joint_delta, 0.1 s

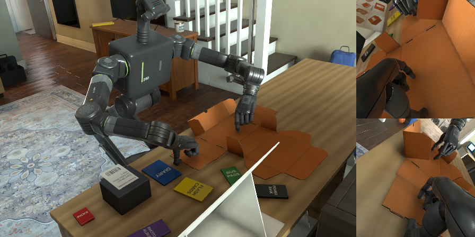R joints 83 50 -66 70 117 -78 -74, 575 -261 0, 1 13 -99, 4 99 13, 27, tips 16 17 107, 16 75 108, 6 44 74, -10 40 66, -21 39 60. L joints 85 26 -64 76 88 -70 -33, 607 57 15, 1 2 -100, -26 97 1, 45, tips 14 -5 121, 15 -86 122, 6 -44 74, -10 -40 66, -22 -39 59. Torso joints 141. Base. Camera 1283 -979 728, -63 61 -48, 72 69 -6

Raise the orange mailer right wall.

R481501526484543495472498t500502500i500500500m500500500r500500500l500500500 L499496488494494488499496t501500500i503507501m499500500r500499499l500500500 T499 B500500500
